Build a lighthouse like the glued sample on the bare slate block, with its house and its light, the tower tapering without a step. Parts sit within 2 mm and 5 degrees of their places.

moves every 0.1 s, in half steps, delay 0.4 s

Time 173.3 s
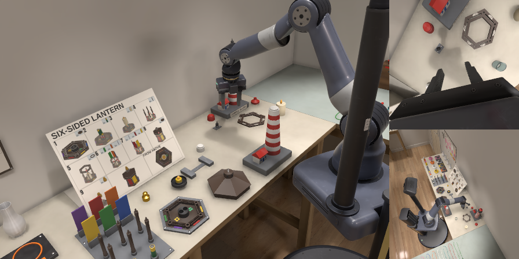C531 R524664559498599515599500515054e579563501

R456550569508514501500
R468544548506510500500
R484532525
R495514508
R500504500502500502500
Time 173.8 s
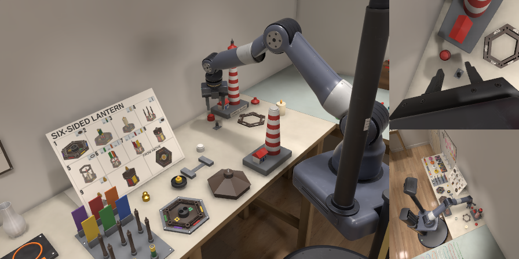C531 R509678581501598522600499497054e564584516

hold
hold
hold
hold
R502496498
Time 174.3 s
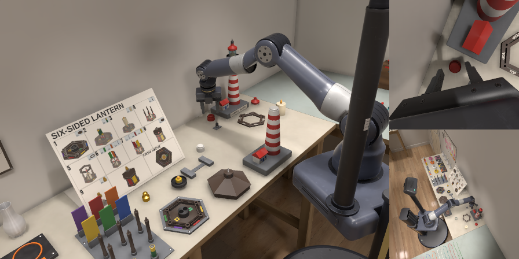C531 R504686588502597524600500492054e560595520

hold
R504496498
R504496498
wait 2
R502510498
R502522498
R502530500
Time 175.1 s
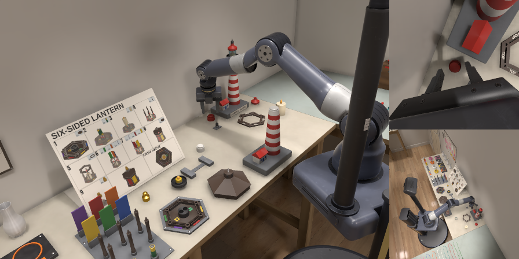C531 R505685588502597524600500492054e560594520

R502530500
R504522498
R504510498
R502504498
hold
hold
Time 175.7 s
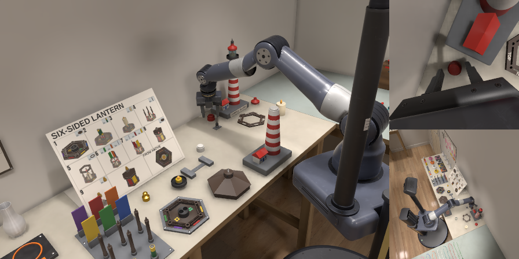C531 R504692588502597524600500492054e559597521

hold
R502496500500500500471
hold
hold
hold
hold
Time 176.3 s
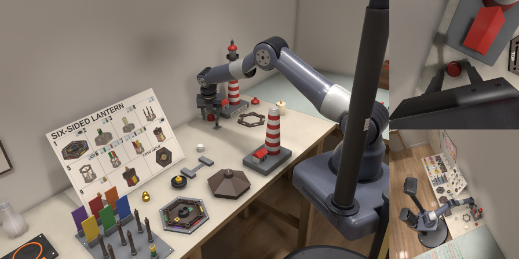C531 R505694588502597524600500492054e558598521

R502498498
R502490498
R502474498
R511454485500498500500
R527440464500492500500
R539432445500484500500
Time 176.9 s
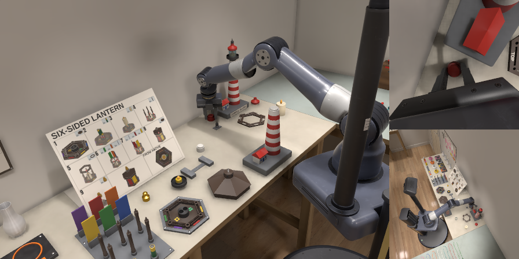C531 R505693588502597524600500492034e558598521

R545436435500482500500
R550438428498480500500
R552440426498478500500
R550444426500478500500
R552444426500478500500
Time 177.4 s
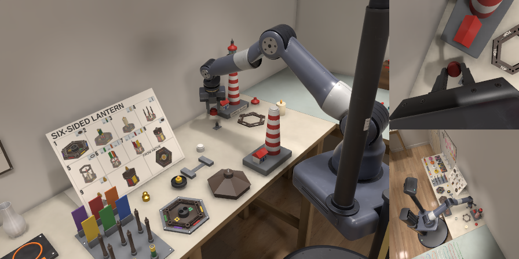C531 R509681582500597525600500499034e564585516

R552444426498476500500
R552446424498476498500
R550448424500476498500
R552446424500474500500
R552446424498476500500
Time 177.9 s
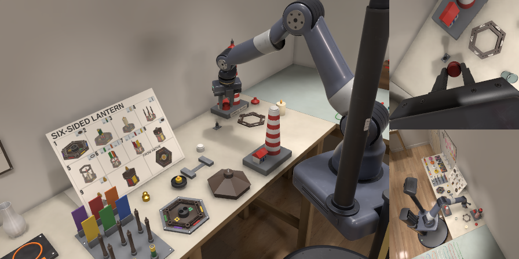C531 R522666562495597525598501519034e579563500

R552448422498476500500
R552450424498476500500
R552448424498476500500
R552450424500478500500
R552452422500478500500
